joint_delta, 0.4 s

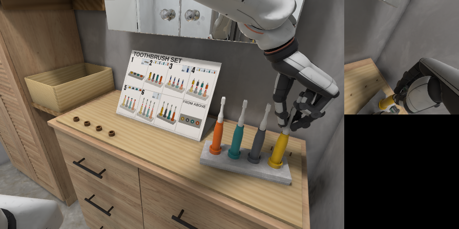R joints 59 29 78 -39 50 32, 397 -659 191, 0 0 -100, 1 -100 0, 0, tips 22 56 177, 33 76 178, 9 80 178, -15 61 79, -31 59 73. Torso joints 520. Camera -77 -392 455, 87 9 -49, 11 -99 2

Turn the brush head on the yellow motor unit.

R500502497499504496505t500497500i500503500m500503500r500501500l501500500
